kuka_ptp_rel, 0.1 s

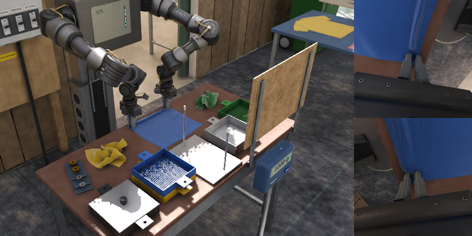R joints 77 0 -126 113 -61 -26 111, 310 -66 14, 0 0 -100, 100 0 0, 10. L joints 75 19 -127 123 -60 -34 99, 305 174 14, 0 -1 -100, -100 0 0, 9. Torso joints 827. Base. Camera 1514 -995 1049, -58 60 -55, 72 70 1

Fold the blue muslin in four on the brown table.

R: PTP_REL {A1 -0.03, A2 0.13, A3 0.00, A4 0.11, A5 0.15, A6 -0.23, A7 -0.13}
R: GRIP(6.6)
L: PTP_REL {A1 -0.07, A2 -0.35, A3 -0.10, A4 -0.21, A5 -0.25, A6 -0.05, A7 0.30}
L: GRIP(5.8)
